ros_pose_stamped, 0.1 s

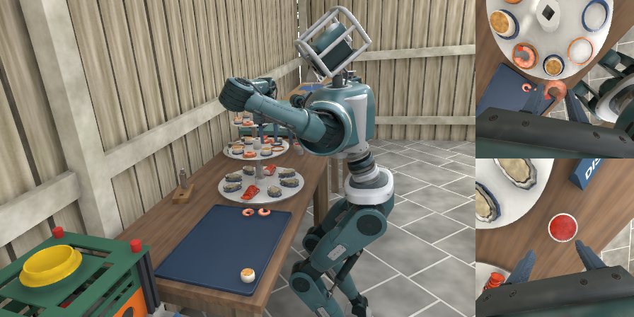R 276 -377 869, 1 1 -100, -70 -71 -2, 78. L 277 90 1027, 0 0 -100, -91 -42 0, 42. Base. Camera -142 1332 1446, 39 -85 -35, -92 -38 -10
right_pose: {position: {x: 0.2756, y: -0.3773, z: 0.8687}, orientation: {x: -0.925, y: 0.381, z: -0.001, w: 0.008}}
right_gripper: {position: 0.0780}
left_pose: {position: {x: 0.2770, y: 0.0902, z: 1.0272}, orientation: {x: -0.843, y: 0.539, z: 0.000, w: 0.002}}
left_gripper: {position: 0.0422}
base: {forward: 0.0000, left: 0.0000, turn_left: 0.000}

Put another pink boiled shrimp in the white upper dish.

right_pose: {position: {x: 0.2756, y: -0.3773, z: 0.8688}, orientation: {x: -0.925, y: 0.380, z: -0.001, w: 0.008}}
left_pose: {position: {x: 0.2744, y: 0.0494, z: 1.0370}, orientation: {x: -0.796, y: 0.606, z: 0.001, w: -0.001}}
left_gripper: {position: 0.0398}
